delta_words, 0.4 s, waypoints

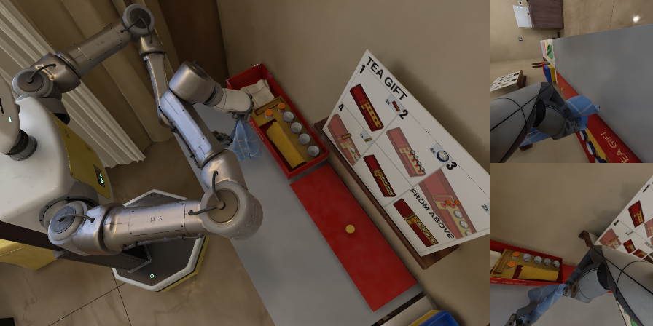R -63 801 495, 0 100 0, 100 0 4, 0, tips 17 41 135, 19 54 135, 7 48 68, -11 47 60. L -121 1011 531, 72 56 40, -39 -14 91, 0, tips 17 -42 135, 19 -56 136, 7 -49 68, -11 -47 61. Base. Camera 1169, -6 92 39, 100 6 0

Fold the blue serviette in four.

R left 8 near 16 tipaway 1 ccw 6 tipleft 1 open 1t503525490i502479490m500500500r500500500 L left 10 up 10 near 2 tipnear 3 cw 8 tipleft 7t503477491i503523490m500500500r500500500 B500500500
